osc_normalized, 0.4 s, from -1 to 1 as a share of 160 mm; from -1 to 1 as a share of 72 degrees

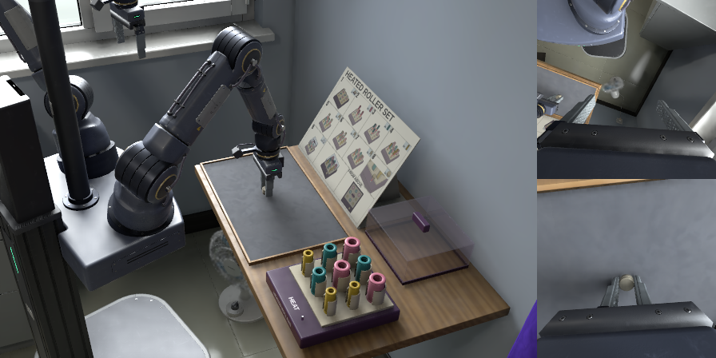R 466 -133 20, 0 0 -100, 31 95 0, 25. L 282 257 370, 0 0 -100, 0 100 0, 110. Base. Camera -458 -1268 1161, 51 62 -60, 78 -62 2

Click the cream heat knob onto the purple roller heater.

[0.000, -0.009, 0.124, 0.000, 0.000, 0.000, 0.73, 0.000, 0.000, 0.000, 0.000, 0.000, 0.000, -1.00, 0.000, 0.000, 0.000]
